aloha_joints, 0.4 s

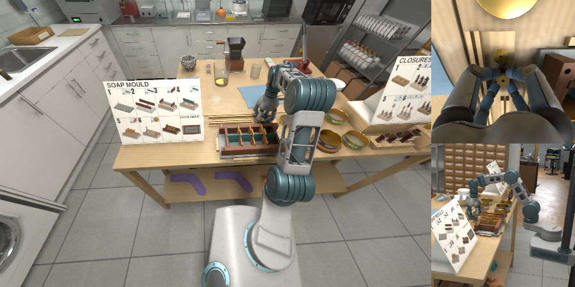R joints 12 -16 28 85 0 66 -142, 656 -2 25, 1 0 -100, -83 56 -1, 23, tips 0 -21 158, 21 0 158, 0 21 158, -21 0 159. Torso joints 522. Base. Camera 12 174 605, 59 9 -80, 15 -99 0
[0.209, -0.283, 0.494, 1.486, 0.001, 1.154, -2.470, 0.15, 0.000, -0.021, 0.158, 0.021, 0.000, 0.158, 0.000, 0.021, 0.158, -0.021, 0.000, 0.159, 0.522, 0.000, 0.000, 0.000]

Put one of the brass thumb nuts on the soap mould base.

[0.209, -0.284, 0.496, 1.489, 0.002, 1.152, -2.471, 0.03, 0.000, 0.000, 0.145, -0.012, 0.000, 0.136, 0.000, -0.012, 0.136, 0.013, 0.000, 0.136, 0.521, 0.000, 0.000, 0.000]
